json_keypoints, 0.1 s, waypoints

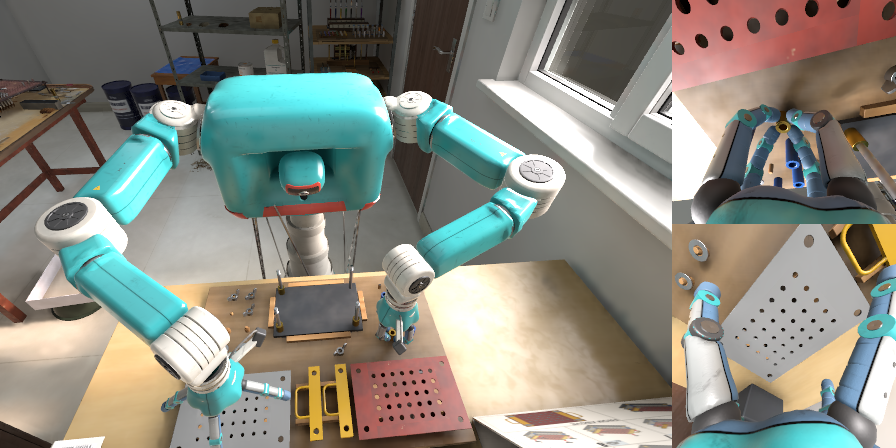R 556 -155 81, 0 -1 -100, 100 -3 0, 126, tips 0 -82 118, 98 0 106, 0 81 119, -98 0 106. L 437 168 34, 0 0 -100, 50 -87 0, 15, tips 0 13 124, 15 0 123, 0 -15 123, -14 0 123. Base. Camera 767 -1 671, -73 10 -67, 12 99 1
{"right": {"points": [556.0, -154.9, 201.0, 483.3, -153.1, 80.9, 629.3, -157.8, 81.2], "thumb": [0.0, -82.2, 118.4], "index": [98.4, 0.0, 106.3], "middle": [0.0, 80.9, 119.3], "ring": [-98.4, 0.0, 106.1]}, "left": {"points": [436.8, 168.2, 154.1, 445.8, 152.9, 34.2, 428.2, 183.3, 34.1], "thumb": [0.0, 13.1, 123.9], "index": [14.9, 0.0, 123.3], "middle": [0.0, -15.4, 122.9], "ring": [-14.0, 0.0, 123.4]}, "base": [0.0, 0.0, 0.000]}

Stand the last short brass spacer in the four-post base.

{"right": {"points": [555.4, -154.9, 201.4, 482.6, -153.5, 81.3, 628.6, -157.4, 81.5], "thumb": [0.0, -82.7, 118.3], "index": [98.2, 0.0, 106.4], "middle": [0.0, 80.8, 119.5], "ring": [-98.5, 0.0, 106.0]}, "left": {"points": [436.5, 167.6, 153.9, 441.9, 159.4, 33.9, 432.0, 176.8, 33.9], "thumb": [0.0, 13.1, 122.9], "index": [12.0, 0.0, 123.1], "middle": [0.0, -11.5, 122.9], "ring": [-8.0, 0.0, 123.4]}, "base": [0.1, 0.0, 0.000]}
